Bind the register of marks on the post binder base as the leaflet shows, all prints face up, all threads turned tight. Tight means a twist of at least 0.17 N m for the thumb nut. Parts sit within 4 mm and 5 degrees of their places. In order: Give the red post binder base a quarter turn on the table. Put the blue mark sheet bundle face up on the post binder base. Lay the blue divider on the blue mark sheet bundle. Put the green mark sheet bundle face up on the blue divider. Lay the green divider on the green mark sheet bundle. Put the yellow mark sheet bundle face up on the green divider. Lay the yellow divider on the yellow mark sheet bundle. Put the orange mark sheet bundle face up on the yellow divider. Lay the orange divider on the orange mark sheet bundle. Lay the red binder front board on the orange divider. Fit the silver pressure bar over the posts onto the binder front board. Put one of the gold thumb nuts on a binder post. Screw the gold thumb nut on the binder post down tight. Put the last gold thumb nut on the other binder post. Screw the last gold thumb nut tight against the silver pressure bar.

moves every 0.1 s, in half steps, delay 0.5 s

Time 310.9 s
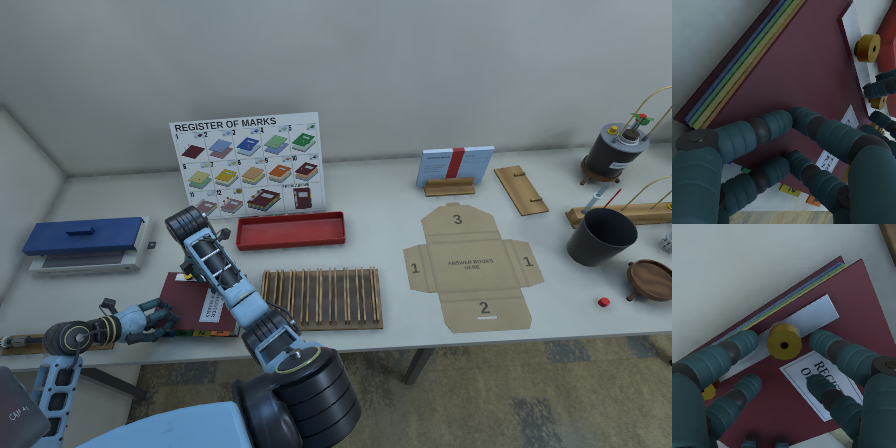C554 R413706357495600493581500442034t519475631i519525631m481525631r481475631e464670305 L389710334548573548552432552000t519511631i519497624m481496623r481509631e364680231

Lt500487492i500512491m500514490r500478484
R505500497500472500500 Lt500493497i500504497m500507497r500485492
R511500494500426500500 Lt500499500i500496502m500499502r500494498
R518498493500382500500e534492532 Lt500505503i500487506m500491506r500503503
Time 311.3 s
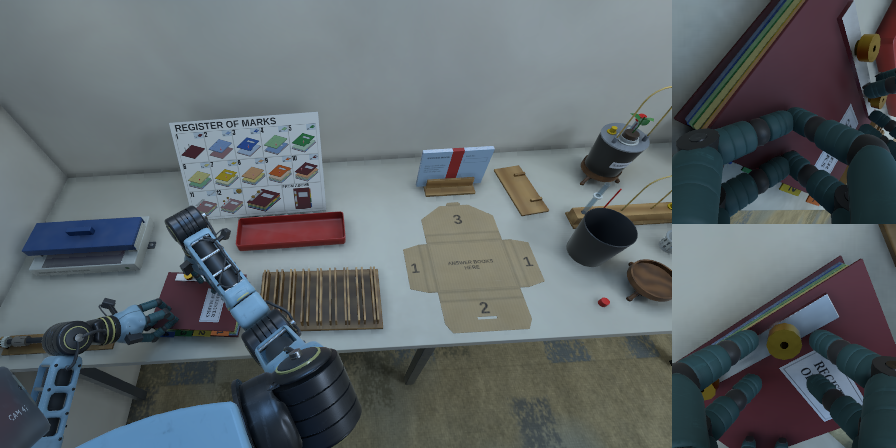C554 R413706357495600493581500442034t519475631i519525631m481525631r481475631e464670305 L389710334547574548552432552000t519507628i519500622m481498622r481505629e364680231

R521498496500358500500e541488539
R522500501500350500500e542486541
R524502503500348500500e541484539 Lt500493498i500501500m500502500r500490495
R523500509500348500500 Lt500480489i500518489m500519489r500472480
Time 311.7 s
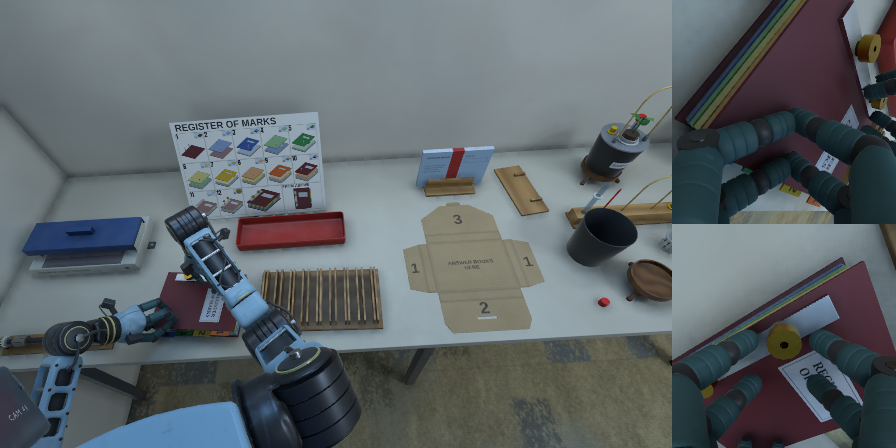C554 R414706357496600492589500454034t519475631i519525631m481525631r481475631e465670306 L389710334547574548552432552000t519509629i519500622m481498622r481506629e364680231

R520500512498348500500 Lt500470479i500530475m500530474r500461463
R517500518498348500500 Lt500476483i500526479m500526478r500466469
R512500519498348500500 Lt500483489i500517487m500518486r500473479
R510500522498348500500 Lt500489494i500509494m500511493r500481487
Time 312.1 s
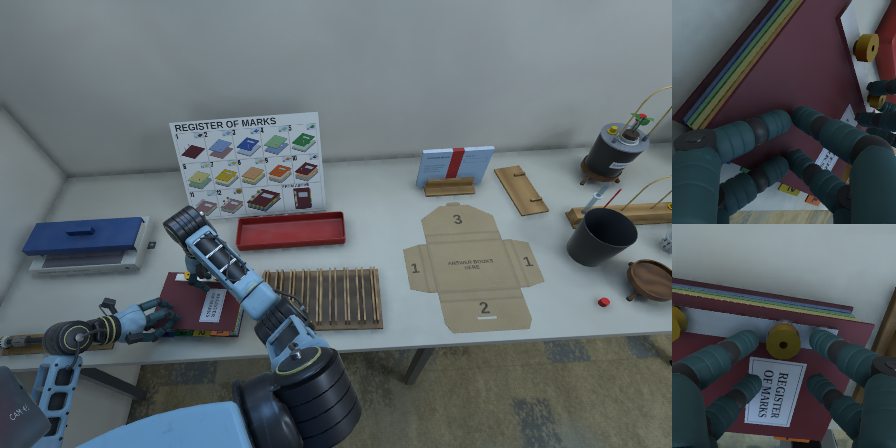C554 R417705356503600493595499533034t519475631i519525631m481525631r481475631e472668312 L389710334548573548552432551000t519512631i519497624m481496623r481508631e364680231

R503500523498348500500 Lt500495498i500501499m500503499r500489494
R499500522498348500500 Lt500501501i500492503m500495503r500498499
R494500521500348500500 Lt500505502i500487505m500491505r500502502
R488500518500348502500 Lt500504502
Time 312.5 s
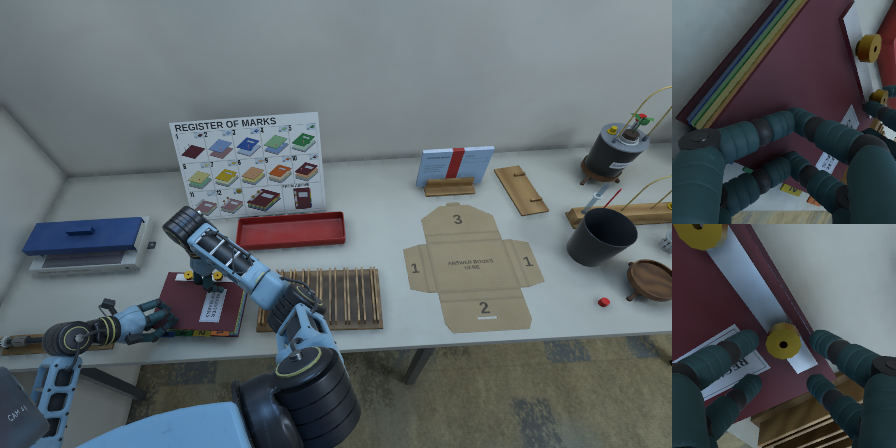C554 R420705359508600498537499593034t519475631i519525631m481525631r481475631e477664318 L389710334547574548552432552000t519507629i519500622m481499622r481506629e364680231

R485498515500348502500 Li500490504
R481498512500348500500 Lt500487493i500509494m500510494r500481488
R480500508500348500500e514470523 Lt500474484i500524482m500525482r500466472
R479500504500348500500 Lt500472480i500529475m500530474r500463464
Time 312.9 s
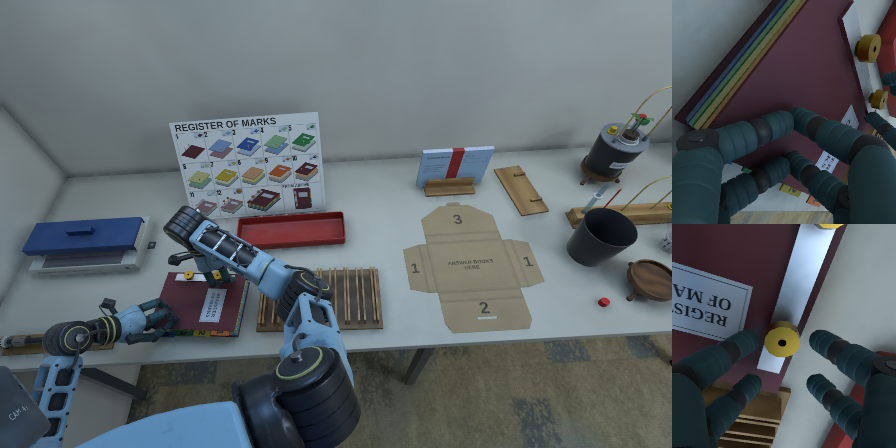C554 R420706363508600504454500589034t519475631i519525631m481525631r481475631e481660323 L389710334547574548552432552000t519510630i519497624m481497623r481508630e364680231

R480500498498346500500 Lt500480487i500521484m500523483r500470475
R481500494500346500500 Lt500486492i500513491m500515489r500478483
R482498488500346500500 Lt500493497i500505497m500507496r500485491
R483500484500348500500 Lt500499500i500496502m500499501r500494497
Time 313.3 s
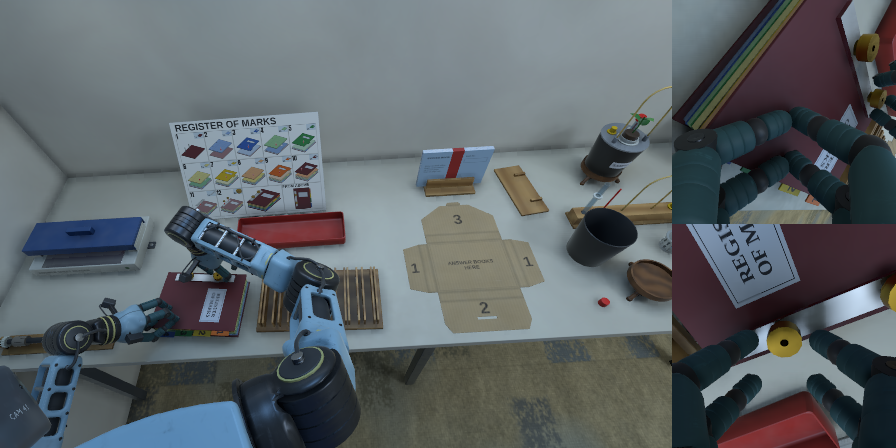C554 R417705365502600509403500523034t519475631i519525631m481525631r481475631e484656326 L389710334548573548552432552000t519507629i519499622m481498622r481505629e364680231

R488498481500348500500 Lt500505503i500487505m500491505r500503502
R490500480500348500500 Li500487505r500502502
R494500478500348500500 Lm500492505
R501500478498348500500 Lt500493497i500501500m500502500r500490495
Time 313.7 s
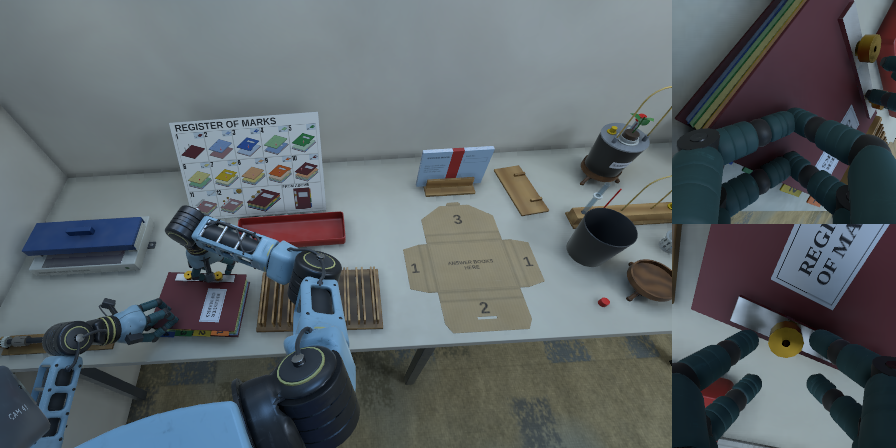C554 R413706364495600507419500441034t519475631i519525631m481525631r481475631e486652329 L389710334547574548552432552000t519508629i519500622m481498622r481506629e364680231

R505500477498348500500i500499500r500502500 Lt500480489i500518489m500519489r500472481
R508498481500376500500t500511500i500488500m500489500r500512500 Lt500470479i500530475m500530474r500462464
R506500489500422500500 Lt500477483i500526479m500526478r500466469
Rt500510500m500490500r500506500 Lt500483489i500517487m500519486r500473479
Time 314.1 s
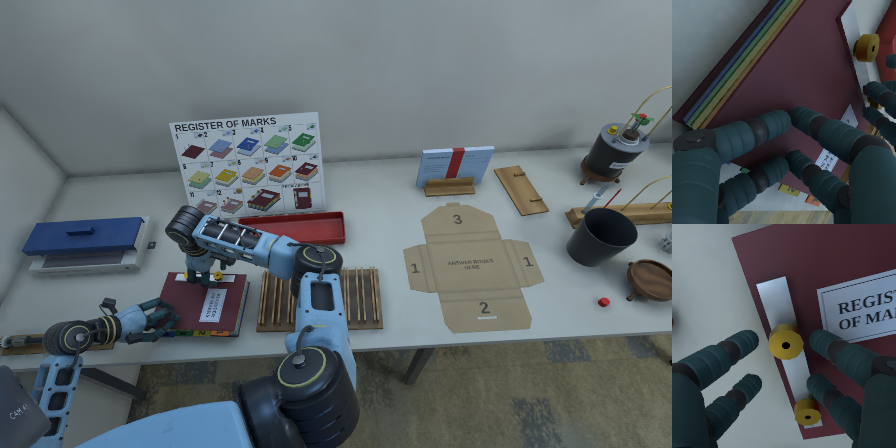C554 R412706361492600501491500400034t519475631i519525631m481525631r481475631e486649330 L390709334548573548552432551000t519512631i519496624m481496623r481509631e364680231

Rt500499500i500500499m500496500r500504500 Lt500489494i500509494m500511493r500481487
Rt499507497i500489496m500493497r500509496 Lt500495498i500501499m500503498r500489494
Rt499517492i500474487m500479489r500524488 Lt500501501i500492504m500495503r500498500
Rt500525487i500463479m500469481r500533479 Lt500505503i500488506m500491505r500502502
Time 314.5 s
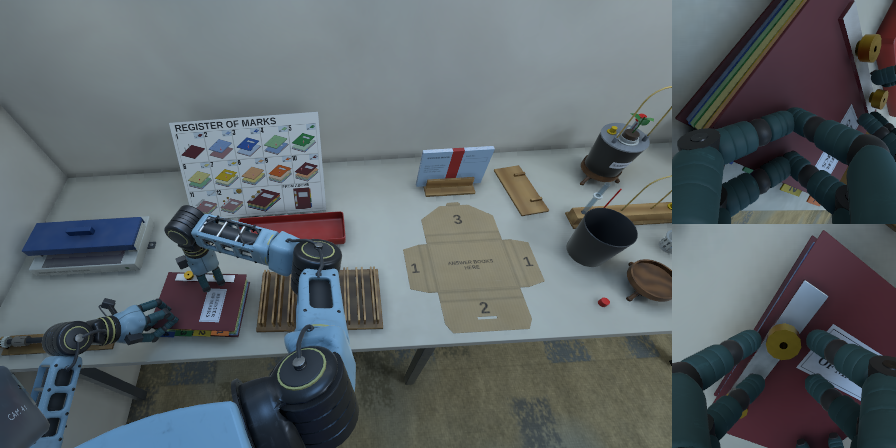C554 R412705358493600495559500419021t519482631i519519631m481519631r481482631e487647332 L389710334547574548552432552000t519507629i519500622m481498622r481505629e364680231

Ri500464479m500474484r500526483 Li500488505
R496498501500530500500t500523489m500478486r500522485 Li500490504
R492498507500576500500 Lt500487493i500509494m500510494r500481488
R491498514500618500500 Lt500474484i500524482m500525482r500466472
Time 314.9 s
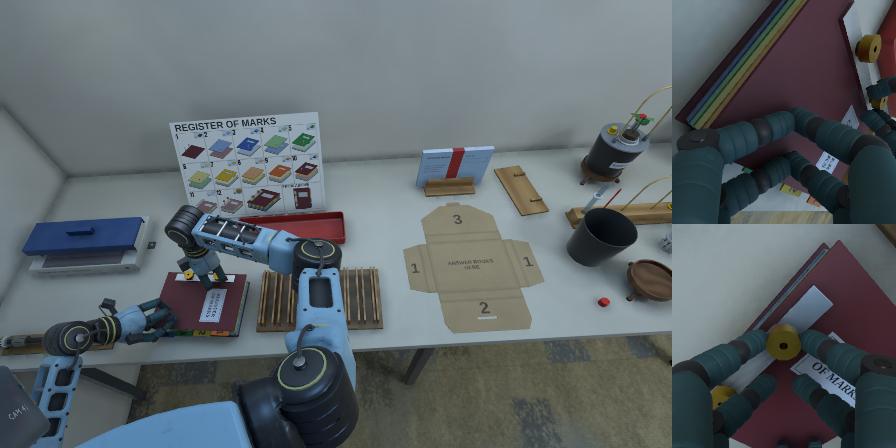C554 R413706358494600495563500422018t519483631i519517631m481509628r481493628e487647332 L389710334547574548552432552000t519509629i519499623m481497622r481507629e364680231

R494498519500642502500 Lt500472479i500529474m500530474r500463463
R498498520502652502500 Lt500480487i500521484m500523483r500470475
R502498521502654500500e497512493 Lt500487492i500513491m500515490r500478483
R506498520502654500500 Lt500493497i500505497m500507496r500486491
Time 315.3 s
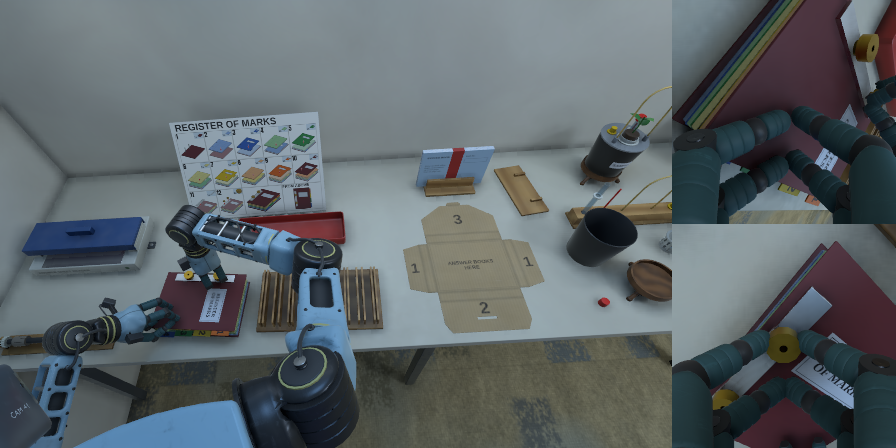C554 R413706359493600495552500414015t519484630i519516631m481506627r481496627e487648331 L389710334548573548552432552000t519510631i519497624m481496623r481507630e364680231

R510498519500654500500 Lt500499500i500496502m500499501r500494497
R513498517500656500500 Lt500505503i500487506m500491505r500503502
R518498514500656500500t500521490i500466480m500479487r500521486 Lr500502502
R520498510502656500500
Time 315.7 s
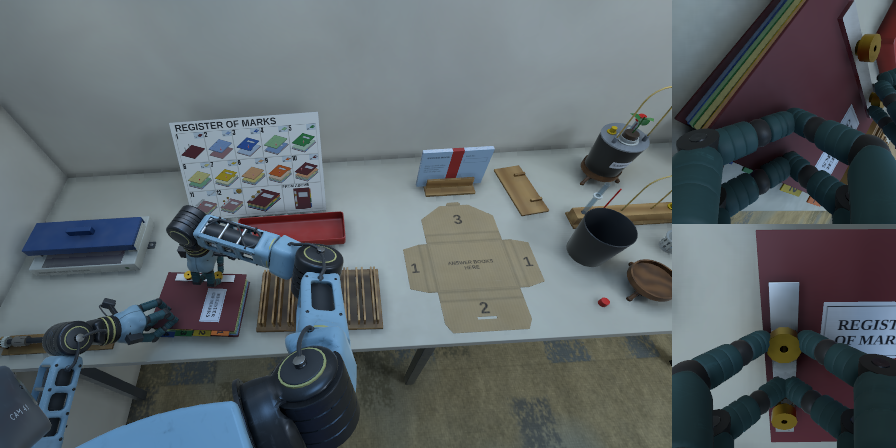C554 R412706362492600502474500403015t519485630i519516631m481506627r481496627e487650330 L389710334547574548553432552000t519507628i519500622m481498622r481505629e364680231

R521498506502656498500 Lt500494497i500501500m500502500r500490495
R522498501502654498500t499520491i500467481m500480488r500520487 Lt500480489i500517489m500519489r500472481
R523498497500654498500 Lt500470479i500530475m500530475r500462464
R522498492500656500500 Lt500476484i500525479m500526479r500466470
